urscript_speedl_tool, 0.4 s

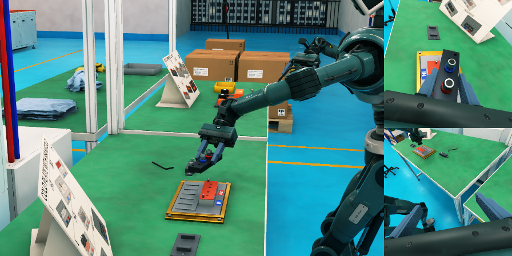R 459 356 2249, -56 57 -60, -73 0 69, 110. L 51 498 1501, -39 58 -72, -88 0 48, 42. Base. Camera 626, 0 26 97, 100 -2 0

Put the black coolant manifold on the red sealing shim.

speedl(in_tool([0.000, 0.000, 0.000, 0.00, 0.00, 0.00]), a=5) # right
rq_move(0) # right
speedl(in_tool([-0.029, -0.036, 0.078, 0.57, 0.02, -0.40]), a=5) # left
rq_move(181) # left
set_base([0.000, 0.000, 0.000])
